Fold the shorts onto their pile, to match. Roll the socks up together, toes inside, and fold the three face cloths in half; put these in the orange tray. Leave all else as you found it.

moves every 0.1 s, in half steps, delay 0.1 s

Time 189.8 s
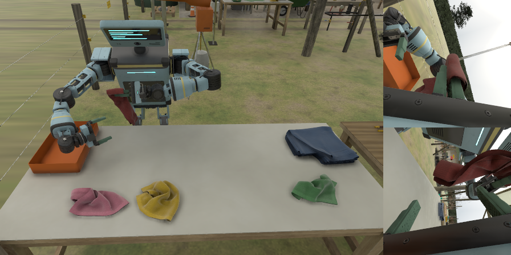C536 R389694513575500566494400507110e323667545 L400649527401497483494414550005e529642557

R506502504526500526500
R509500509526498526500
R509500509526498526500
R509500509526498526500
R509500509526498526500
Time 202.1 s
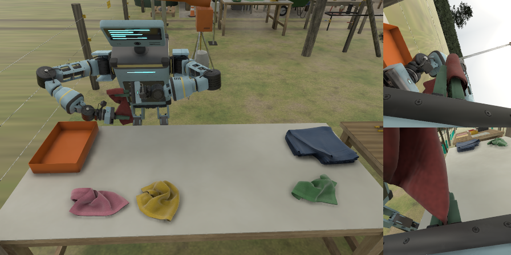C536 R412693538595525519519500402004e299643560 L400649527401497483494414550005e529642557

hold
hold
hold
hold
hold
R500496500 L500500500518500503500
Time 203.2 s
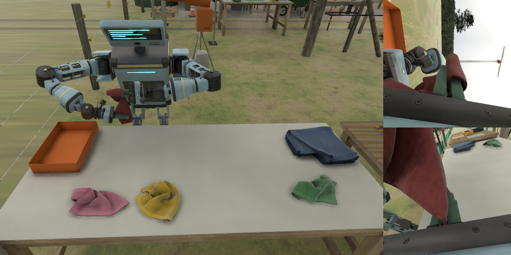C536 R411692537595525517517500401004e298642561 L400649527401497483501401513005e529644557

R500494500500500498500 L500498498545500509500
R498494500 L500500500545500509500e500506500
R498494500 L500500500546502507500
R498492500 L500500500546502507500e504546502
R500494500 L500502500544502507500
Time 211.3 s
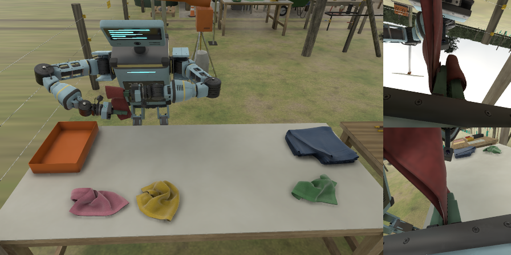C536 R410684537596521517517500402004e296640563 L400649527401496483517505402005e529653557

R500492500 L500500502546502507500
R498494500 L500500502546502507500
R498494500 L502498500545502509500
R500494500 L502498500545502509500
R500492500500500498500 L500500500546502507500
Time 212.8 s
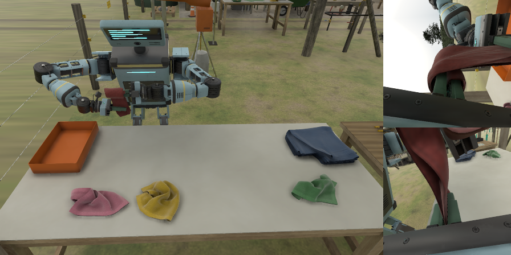C536 R410679538597519517517500401004e295639565 L400649527402496483501597475005e529654557

R498496500 L500498500545502509500
R498496500502500498500 L502498500545502509500
R500494500 L502498498544502507500
R498494500e500494500 L500498498544502507500
R498494500e498492500 L500500500545502509500
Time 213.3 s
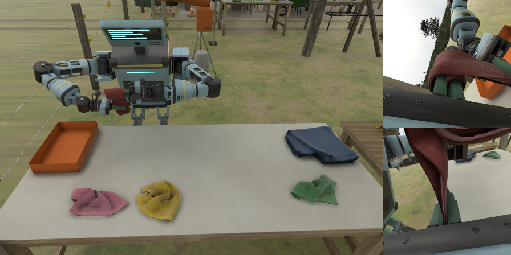C536 R409677538597518517517500402004e295638566 L400649527401497483494598517005e529653557

R500494502e496498502 L500500500545502509500
R500494502e496500502 L500498500542500507500
Re498500502 L500498500526500504500
hold
hold
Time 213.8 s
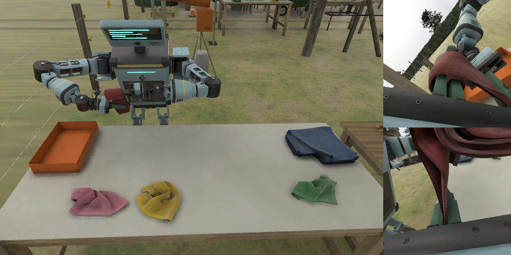C536 R409675538597518517517500402004e294637566 L400649527402497483489587548005e529653557

L502498500502500500500
hold
L500498500
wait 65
R498498500500500498500 L500500500518502505500
R498494500500500496500 L500500500535502509500
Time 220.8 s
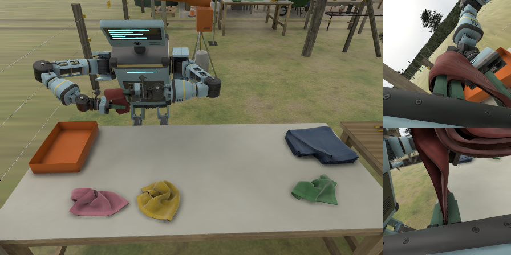C536 R409675538597518517517500402004e294637566 L400649527402497483489586549005e529653557

R498494498 L500498500544502507500
R498494498500502496500 L500498500544502507500
R498494500 L502498498542500507500
R498496500500500498500 L502498498544500507500
R498494500500500498500 L502498500543502509500
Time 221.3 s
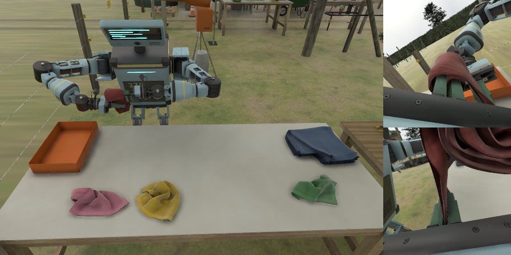C536 R409673538597515517517500401004e294637567 L400649527402497483484560579004e529653557

R498494500500500496500 L500498500541502509500
R498494500 L500498500541502509500
R498496500500500496500 L500498500543502509500
R498496500 L502498500544502507500e502490500
R496496500500502496500 L500496500542502507500e500468498
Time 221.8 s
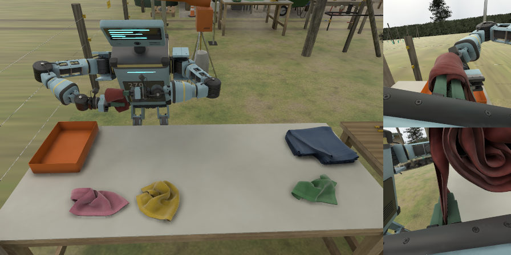C536 R409671538598513518518500402004e293638567 L400649527402496483483527595004e529654557

R496494500 L500496500541502509500
R496496500 L500496500541500509500
R498500500502500498500 L502498500528500506500e500512500
hold
hold
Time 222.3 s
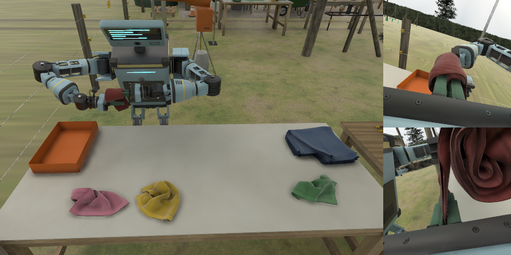C536 R408669538598511517517500402004e293638568 L400649527402497483483493598004e529651557

hold
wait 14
R498504500500500500511
hold
hold
hold
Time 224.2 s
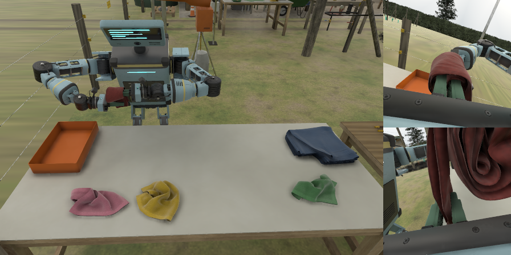C536 R408670538598511517518500402015e293638568 L400649527402496483483492598004e529652557

R500500500500502500515 L500502500
hold
hold
hold
R500500500500498500515
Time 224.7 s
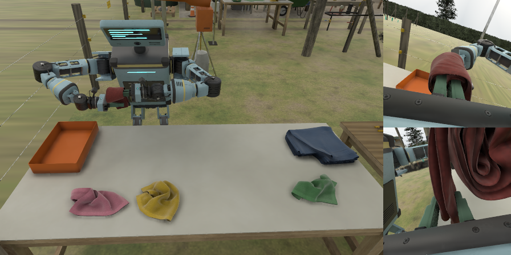C536 R408670538598511517517500401030e292638568 L400649527402496483483492598004e529652557

hold
hold
hold
R494500498500502500509
R468504494
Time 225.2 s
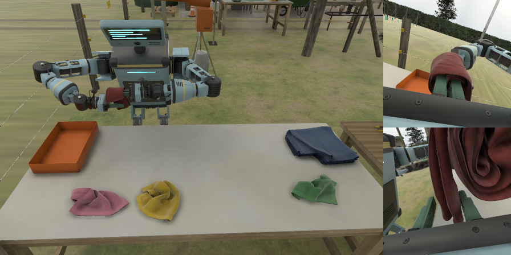C536 R408670538598511517517500401054e292638569 L400649527402496483483492598004e529652557

R443508490500500500508
R431508489
R429508489500500500509e475516540
R431510489e477520538
R431510487500500500509
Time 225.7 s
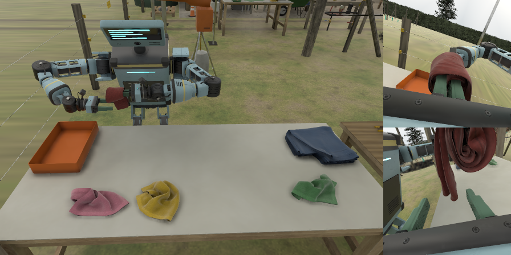C536 R391672535598511516517500401071e287641577 L400649527402496483483492598004e529652557

R431508487
R439508490
R464506495
hold
hold
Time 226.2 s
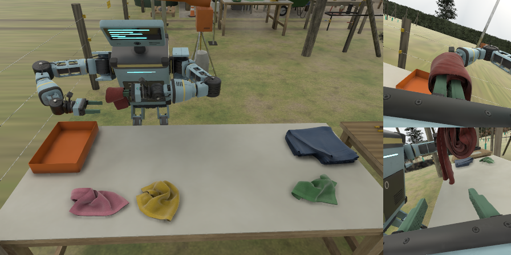C536 R377674533598511517517500401080e282644585 L400649527402496483483492598004e529652557

hold
hold
hold
hold
hold
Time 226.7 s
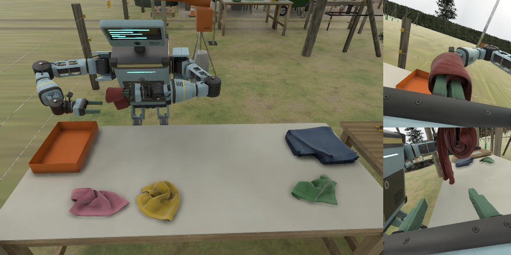C536 R377674533598511517517500401080e282644585 L400649527402496483483492598004e529652557

hold
hold
hold
hold
hold
hold
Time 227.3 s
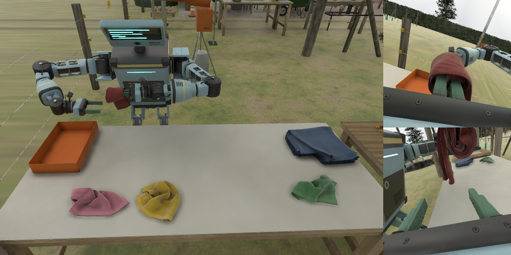C536 R377674533598511517517500401080e282644585 L400649527402496483483492598004e529652557

hold
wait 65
L500500498502500500500
L503502492508498503500
L507504480520496505500
L514508467531494508500
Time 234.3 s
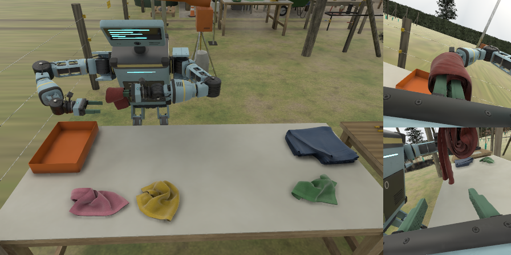C536 R377674533598511517517500401080e282644585 L400649526402496482482487598004e529653557

L521512455543492513500
L528516446551488518500
L532522440559486520500
L537526436563486523500
L541532435562486525500
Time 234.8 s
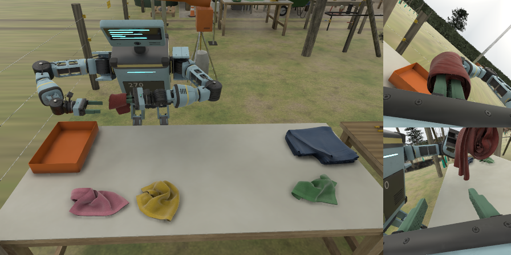C536 R377674533598511517517500401080e282644585 L406653514404493471479448583004e531660559

L545534437562486525500
L544534443558488524500
L540534451550488524500
L533530460543490521500
L526524470533492516500
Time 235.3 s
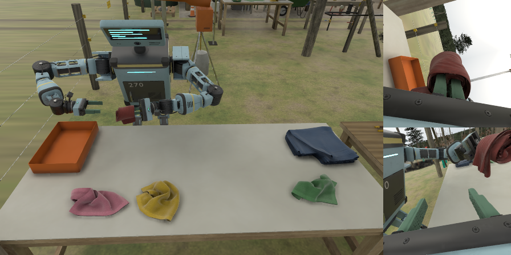C536 R377674533598511517517500401080e282644585 L418662498411493456488409539004e533669563

L519516481521494510500
L509508493510498505500
L502502498
hold
hold
